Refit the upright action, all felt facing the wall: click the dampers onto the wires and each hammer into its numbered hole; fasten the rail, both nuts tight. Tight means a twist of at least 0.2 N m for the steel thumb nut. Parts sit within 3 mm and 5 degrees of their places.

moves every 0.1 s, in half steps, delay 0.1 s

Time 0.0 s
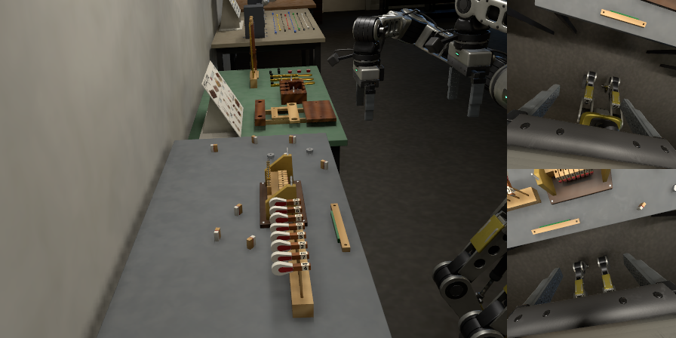C526 R569618570500600500500500600110e612574628 L610596510500600501501499600110e644557448

hold
B505500498
B516500493
B532500486
B545499480
B554499476
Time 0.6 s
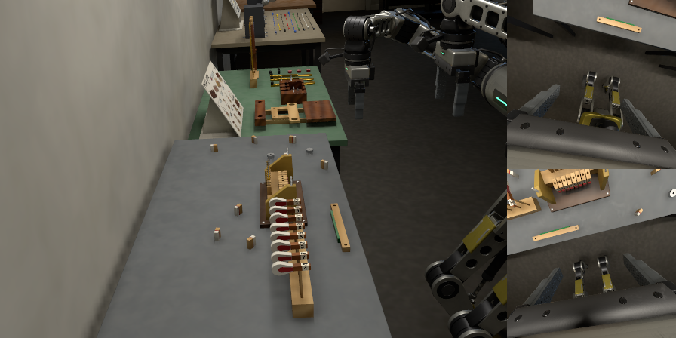C526 R558618575500600500504500600110e603574631 L597596513500600501504499600110e628557450

B556499475
B552499476
B543499480
B531499486
B515499493
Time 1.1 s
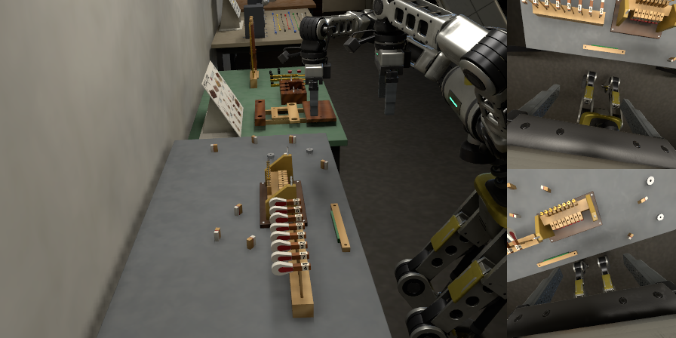C526 R535618586500600500512500599110e584574638 L568596521500600500512499599110e595557456

B507500500
B513500505
B527500508
B542501511
B552501514
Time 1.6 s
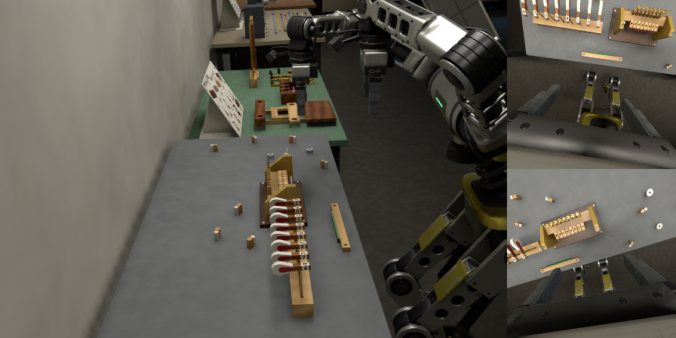C526 R523618585500600500510500599110e571574638 L558596521500600501510500599110e585557456

B559501516
B562501517
B562501516
B558501516
B551500514
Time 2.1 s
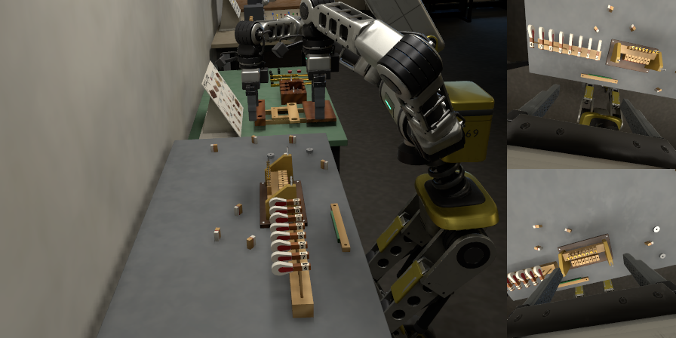C526 R488618580500600500504500600110e533574636 L526596518500600501504499600110e558557455

B542500512
B531500509
B518501505
hold
hold
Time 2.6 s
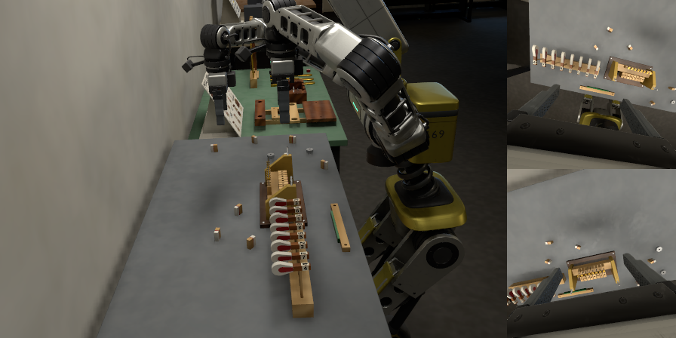C526 R473618577500600500501500600110e516574634 L513596516500600501501499600110e546557454

hold
hold
hold
hold
R506512510500512500460
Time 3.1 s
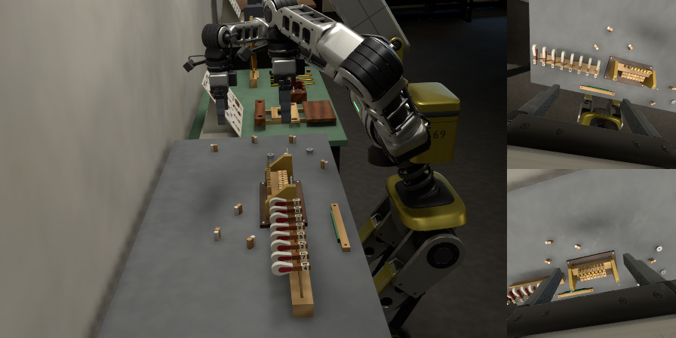C526 R474618577500600500501500600110e516574635 L514596517500600501502499600110e547557455

R515528523500530500460
R530542545500554500460
R543552562500578500478
R550560576500596500500e546508582
R554564582500604500500e554510582
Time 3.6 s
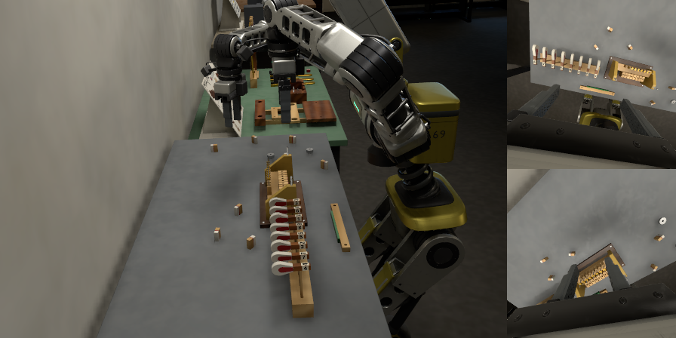C526 R482630591500600500556500583048e523576650 L514596517500600501502499600110e547557454

R558566583500608500500e560518581
R558570585500608498500e564524577
R558570585500608498500
R558570583500608500500
R558570583500608500500
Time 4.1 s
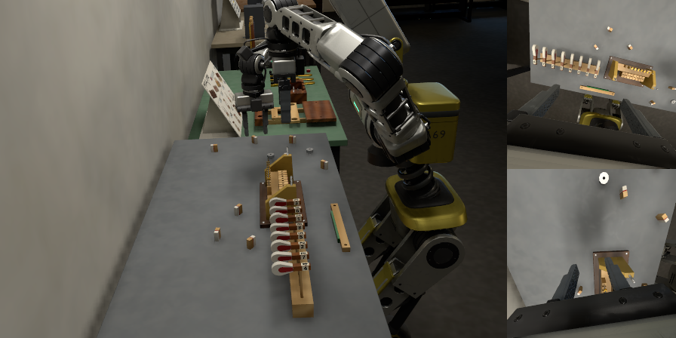C526 R498649614500600500600500497048e541584671 L513596517500600501502499600110e547557454

R558570583500608500500e583574564
R558570583500608500500e591590556
R556566583500608498500
R552562578500602498500
R547556570502588500500
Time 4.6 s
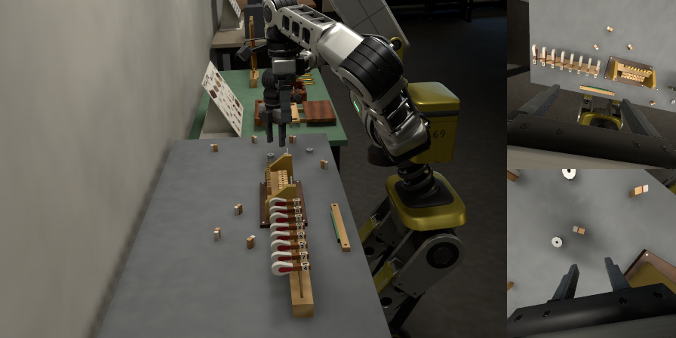C526 R513667636500600499551499414048e567605685 L514596517500600501502499600110e547557454

R534544550502564500500
R521532531502540498500
R509518514502518498500
R502506504500504500500
hold
